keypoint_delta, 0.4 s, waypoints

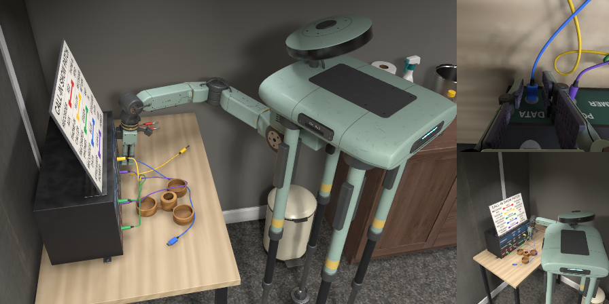R -360 1099 1327, -16 99 -3, 23 1 -97, 29. Base. Camera 1154, 2 62 78, 100 -3 0

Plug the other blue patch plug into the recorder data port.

R535439506 B500500500
